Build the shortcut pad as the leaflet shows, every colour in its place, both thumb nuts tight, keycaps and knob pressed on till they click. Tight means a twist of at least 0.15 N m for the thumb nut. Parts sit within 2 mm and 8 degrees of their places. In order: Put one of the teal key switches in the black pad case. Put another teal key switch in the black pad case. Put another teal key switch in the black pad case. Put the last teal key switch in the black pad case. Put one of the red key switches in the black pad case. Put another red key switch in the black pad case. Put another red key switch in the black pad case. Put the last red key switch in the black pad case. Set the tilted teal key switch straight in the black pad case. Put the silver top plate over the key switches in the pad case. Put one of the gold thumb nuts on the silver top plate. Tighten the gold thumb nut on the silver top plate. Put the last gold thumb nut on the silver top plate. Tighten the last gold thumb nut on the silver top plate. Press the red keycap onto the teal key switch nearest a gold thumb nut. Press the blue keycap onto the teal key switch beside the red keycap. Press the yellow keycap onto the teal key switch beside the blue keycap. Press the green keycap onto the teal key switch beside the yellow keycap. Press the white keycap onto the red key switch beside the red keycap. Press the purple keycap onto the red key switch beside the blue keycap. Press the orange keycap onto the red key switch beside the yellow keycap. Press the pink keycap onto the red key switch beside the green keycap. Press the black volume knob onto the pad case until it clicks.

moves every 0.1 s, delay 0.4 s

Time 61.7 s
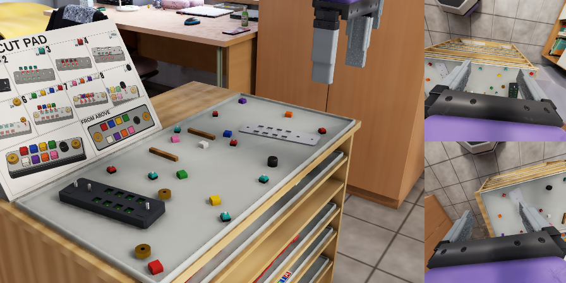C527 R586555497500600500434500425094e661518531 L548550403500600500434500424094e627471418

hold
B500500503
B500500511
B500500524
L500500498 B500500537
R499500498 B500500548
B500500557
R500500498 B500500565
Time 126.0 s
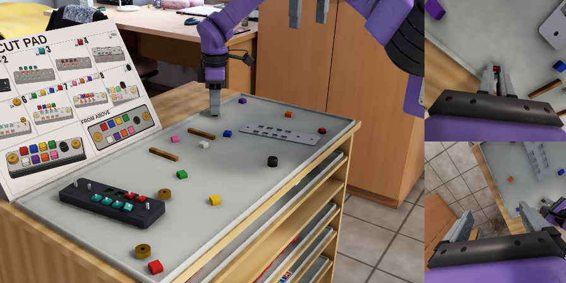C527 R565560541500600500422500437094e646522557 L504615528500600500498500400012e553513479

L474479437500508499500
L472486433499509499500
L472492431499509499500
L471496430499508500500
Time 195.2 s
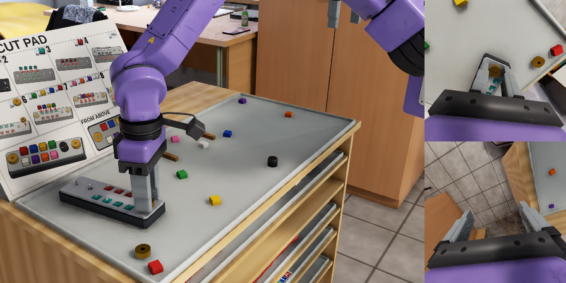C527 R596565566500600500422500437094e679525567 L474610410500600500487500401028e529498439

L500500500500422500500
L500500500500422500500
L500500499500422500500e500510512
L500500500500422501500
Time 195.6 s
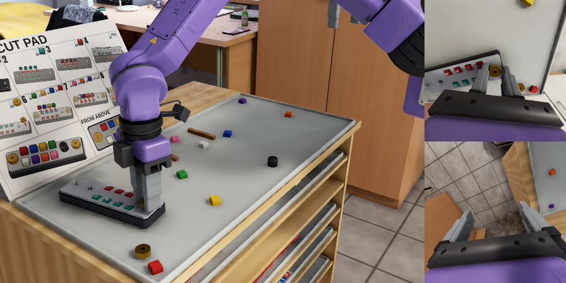C527 R596565566500600500422500437094e679525567 L473610410500600500568500427028e529502445

L500500500500426501500
L500500500500446500500e501506508
L501500500500473500472
L500500500500512500500
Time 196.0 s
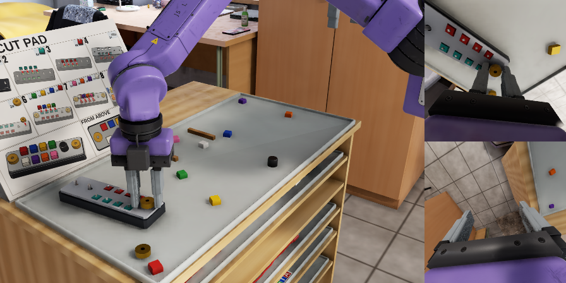C527 R596565566500600500422500437094e679525567 L473610410500600500600500505028e528505449

L500500500500544500500
L500500500500566500500e500493492
L500501500500575500500
L500501500500578500500e499493490
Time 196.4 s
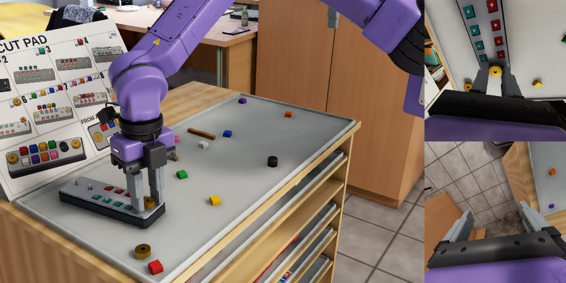C527 R596565566500600500422500437094e679525567 L474610410500600500576500565024e529508452

L500501500500578500500
L500502500500579500500
L500502500500578500500e499490485
L501502500500578499500
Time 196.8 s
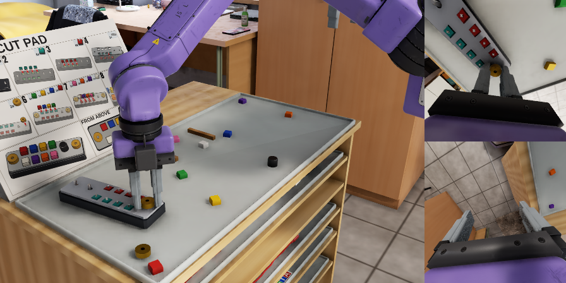C527 R596565566500600500422500437094e679525567 L473610410500600500599500513023e529506450

L501502500500578499500
L501503500500579499500e499491480
L501503500500579499500
L501503500500578499500
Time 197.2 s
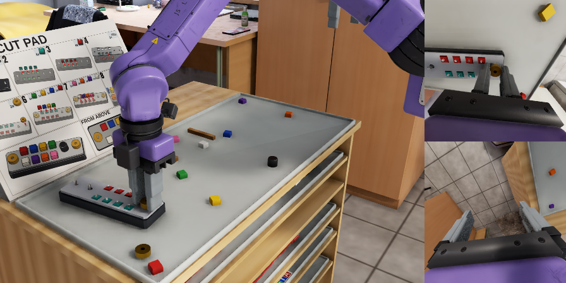C527 R596565566500600500422500437094e679525567 L473610410499600499574500432023e529502446

L501503500500578499500e499491476
L501503500500578499500
L501503500500579499500
L501503499500579499500
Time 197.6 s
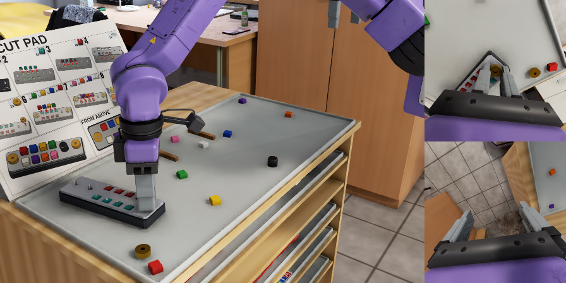C527 R596565566500600500422500437094e679525567 L473610410499600500496500400023e528499440

L501503499500578499500e501494469
L501503499501578499500
L500503499501574499500
L500503499500554500500
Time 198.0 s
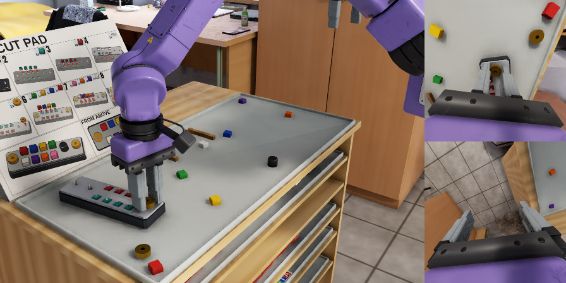C527 R596565566500600500422500437094e679525567 L473610410500600499421499439023e529496432

L500503499500531500500
hold
hold
hold
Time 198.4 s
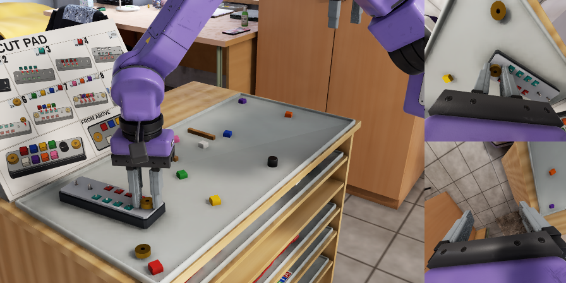C527 R596565566500600500422500437094e679525567 L473610410500600500402500521023e529493421

hold
L500503499500519500500e500501494
L500503499500536500500
L500503499500536500500
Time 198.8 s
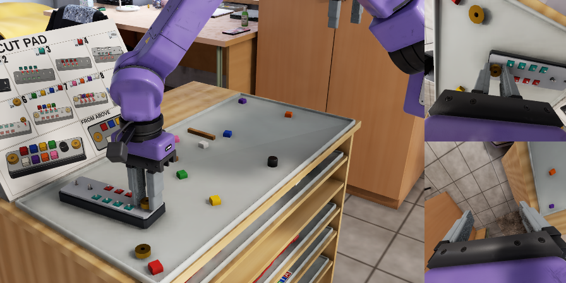C527 R596565566500600500422500437094e679525567 L474610410500600500411500546023e529493418

hold
hold
hold
hold
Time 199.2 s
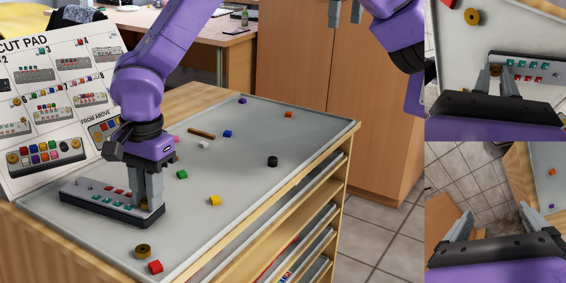C527 R596565566500600500422500437094e679525567 L474610410500600500419500559023e529493417

hold
L500502500500517499500
L500502500500531499500
L500502500500531500500
